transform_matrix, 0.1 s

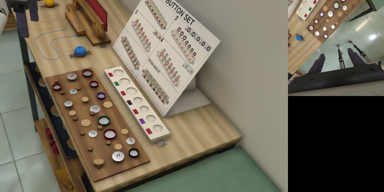R 474 119 296, 0 0 -100, -7 -100 0, 73. Camera 716 -663 774, 8 74 -67, 100 -2 10
matrix: 0.997 -0.073 0.001 0.474 -0.073 -0.997 -0.002 0.119 0.001 0.002 -1.000 0.296; gripper: 0.073

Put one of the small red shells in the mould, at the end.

matrix: 0.989 -0.151 0.000 0.484 -0.151 -0.989 -0.002 0.137 0.001 0.002 -1.000 0.251; gripper: 0.038
